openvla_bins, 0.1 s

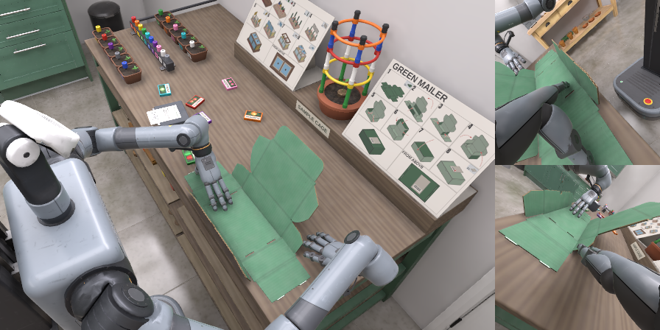R 230 300 1073, -2 65 76, -52 -65 55, 28, tips 58 103 74, 33 142 97, 6 152 101, -22 144 97. L -141 77 1281, -8 56 83, -50 -74 45, 96, tips 16 23 117, 34 -144 95, 6 -160 91, -22 -146 95. Base. Camera 1819, 2 -66 -75

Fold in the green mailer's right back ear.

128 128 128 128 128 128 74 128 128 128 128 128 128 128 128 128 128 128 128 128 128 128 128 128 128 255 128 128 128 128 128 128 128 128 128 128 128 128 128 128 128
